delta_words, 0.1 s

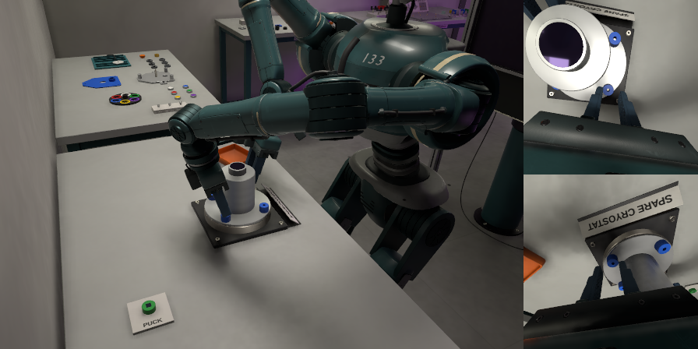R -16 516 866, -28 96 -11, 33 -1 -94, 30. L -72 515 730, 27 96 9, 33 0 -94, 28. Base. Camera 593, 1 51 86, 100 -2 0

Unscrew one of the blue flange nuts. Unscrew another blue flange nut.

R down 12 near 4 tipaway 0 L right 1 down 12 away 3 close 1
